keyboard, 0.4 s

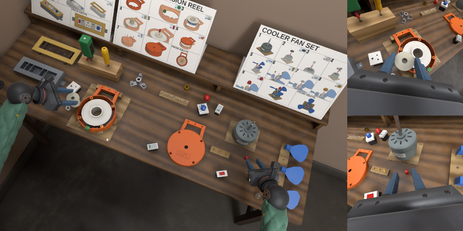R 432 1122 322, -8 62 78, 100 1 10, 34. L -332 1073 569, 66 67 34, 44 1 -90, 50. Base. Camera 1201, 8 90 42, 100 -9 0

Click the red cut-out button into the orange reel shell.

L> d71 f7 s18 e7 x10
